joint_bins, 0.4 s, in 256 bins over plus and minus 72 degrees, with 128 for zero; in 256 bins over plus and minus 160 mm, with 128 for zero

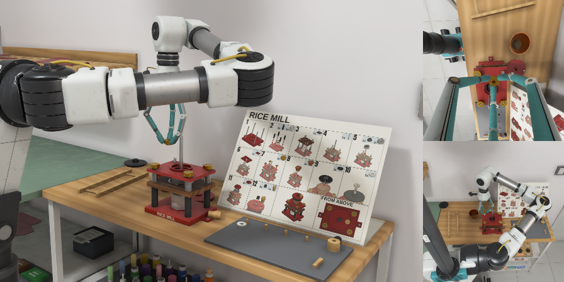R joints 100 52 -78 110 -80 105 -83, 439 -177 196, 0 0 -100, 80 -60 0, 19, tips 0 -14 198, 13 8 199, -15 8 199. Torso joints 327. Base. Camera -531 -906 471, 83 50 -22, 52 -85 2

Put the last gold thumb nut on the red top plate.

123 127 126 125 122 124 93 6 128 128 128 128 128 128 128 128 128 128 128 128 128
